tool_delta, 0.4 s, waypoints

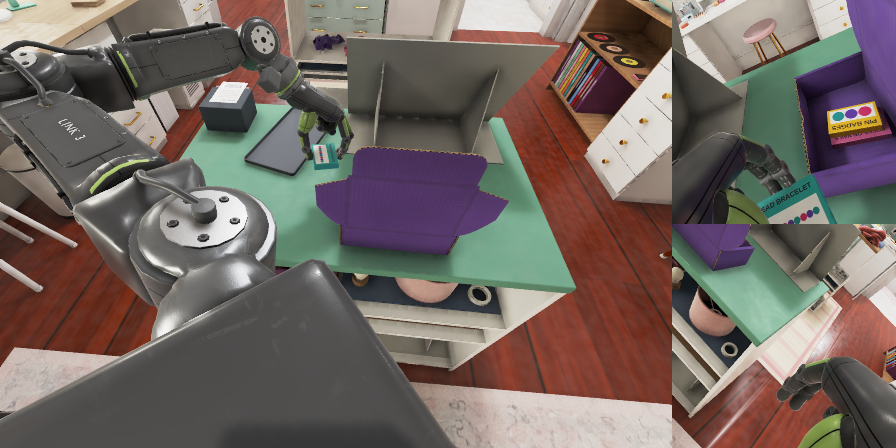R 520 316 -6, 0 100 -1, -14 1 99, 66, tips 15 6 124, 24 88 126, 6 87 125, -10 40 66, -22 39 60. L -21 382 485, 2 98 -17, -99 -1 -16, 44, tips 15 -14 124, 23 -74 125, 7 -74 125, -10 -42 56, -22 -42 51. Base. Head 58 52. Camera 1229, 0 79 61, 100 0 0

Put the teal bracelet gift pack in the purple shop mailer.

R500500500500500500499t500499500i500500500m500500500r500500500l500500500 L577482512494501531485t501482497i499509498m499510498r500500500l500500500 B500500500
